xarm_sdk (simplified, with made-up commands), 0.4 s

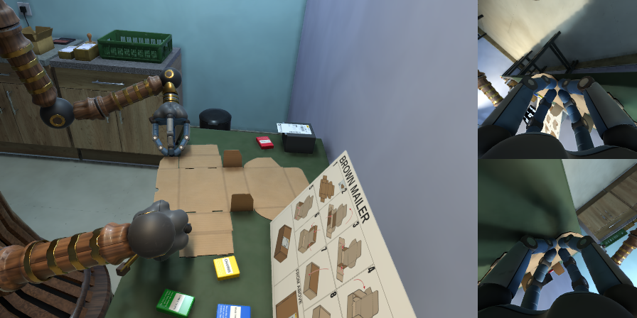R 560 -185 825, 0 72 -69, 0 69 72, 11, tips 0 -15 179, 16 0 179, 0 16 179, -16 0 179. L 560 193 825, 0 -72 -69, 0 69 -72, 11, tips 0 15 179, 16 0 178, 0 -15 179, -16 0 179. Base. Camera 631 -798 1453, 15 82 -55, 99 -13 6
right.set_servo_cartesian([560.1, -185.1, 825.4, 133.8, -0.1, 179.8])
right.set_gripper_position(50)
right.move_thumb(0.0, -15.1, 178.9)
right.move_index(15.9, -0.1, 178.7)
right.move_middle(0.0, 15.9, 178.8)
right.move_ring(-15.8, -0.1, 178.7)
left.set_servo_cartesian([560.5, 192.8, 825.5, -133.8, -0.1, -180.0])
left.set_gripper_position(48)
left.move_thumb(0.0, 15.2, 178.6)
left.move_index(16.1, 0.3, 178.4)
left.move_middle(-0.1, -15.3, 178.9)
left.move_ring(-15.6, -0.1, 178.7)
base.move(0.0, 0.0, 0.0)

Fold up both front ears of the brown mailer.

right.set_servo_cartesian([561.0, -166.9, 848.6, 134.0, 0.0, 179.8])
right.set_gripper_position(53)
right.move_thumb(0.0, -15.9, 178.6)
right.move_middle(0.0, 16.2, 179.0)
right.move_ring(-15.8, 0.3, 178.7)
left.set_servo_cartesian([560.2, 173.7, 849.3, -134.0, -0.1, -179.9])
left.set_gripper_position(49)
left.move_thumb(0.0, 15.0, 178.5)
left.move_index(16.2, 0.2, 178.4)
left.move_middle(-0.1, -15.6, 179.1)
left.move_ring(-15.9, 0.1, 178.7)
base.move(0.0, -0.1, 0.0)
